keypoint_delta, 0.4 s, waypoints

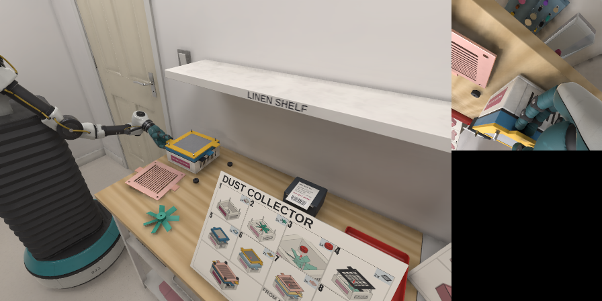R -280 557 926, 78 -24 -57, 24 97 -8, 15, tips 15 32 124, 24 62 126, 6 62 126, -10 40 66, -22 39 60. Base. Camera 647, -1 55 83, 100 1 0

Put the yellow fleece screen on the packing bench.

R499500500503507500499494501t501506499i500496499m500496499r500500500l500500500
